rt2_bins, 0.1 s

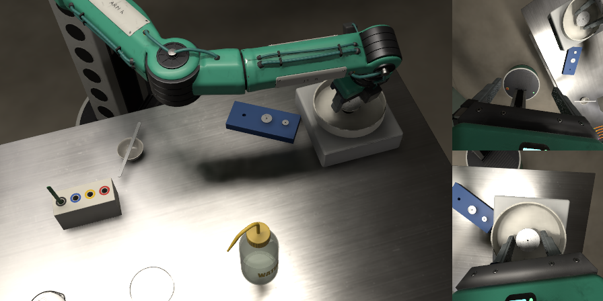R 717 -191 95, -20 15 -97, 59 81 0, 56. L 501 -10 317, 0 0 -100, 0 -100 0, 110. Camera 863 -990 1097, -28 48 -83, 91 42 -6

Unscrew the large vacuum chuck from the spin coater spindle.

0 128 128 128 127 128 83 124 128 128 128 128 128 128 0
